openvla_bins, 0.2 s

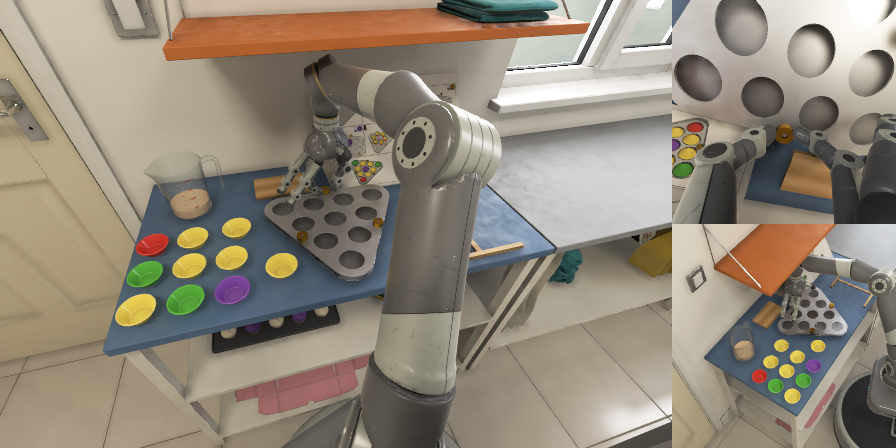R -27 -105 847, -2 75 67, -87 31 -38, 21, tips 0 -22 175, 30 120 161, 0 22 177, -30 120 161. Base. Head -31 42. Camera 1299, 0 -74 -67

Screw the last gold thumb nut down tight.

129 128 129 128 184 179 11 128 129 128 128 125 130 128 127 128 128 124 131 128 128 128 128 128
